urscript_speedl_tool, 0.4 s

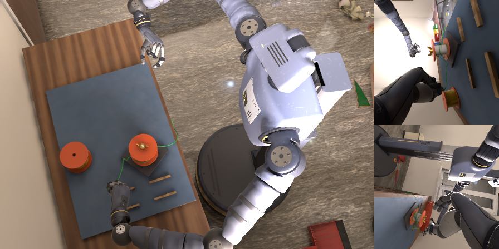R -130 1345 783, -27 53 -80, 93 -8 -37, 37, tips 15 21 124, 24 72 126, 6 73 126, -10 40 66, -22 39 60. L -266 1432 308, -68 57 46, -49 11 -87, 0, tips 17 -47 124, 25 -51 126, 7 -47 126, -10 -43 56, -22 -41 51. Base. Camera 2355, 1 93 36, 100 -1 0

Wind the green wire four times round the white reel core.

speedl(in_tool([0.000, 0.000, 0.000, 0.00, 0.00, 0.00]), a=5) # right
rq_move(159) # right
set_thumb([0.000, 0.000, 0.000]) # right
set_index([0.000, 0.000, 0.000]) # right
set_middle([0.000, 0.000, 0.000]) # right
set_ring([0.000, 0.000, 0.000]) # right
set_little([0.000, 0.000, 0.000]) # right
speedl(in_tool([0.124, -0.021, -0.182, 0.37, -0.26, 0.24]), a=5) # left
rq_move(255) # left
set_thumb([0.000, 0.000, 0.000]) # left
set_index([0.000, 0.000, 0.000]) # left
set_middle([0.000, 0.000, 0.000]) # left
set_ring([0.000, 0.000, 0.000]) # left
set_little([0.000, 0.000, 0.000]) # left
set_base([0.000, 0.000, 0.000])
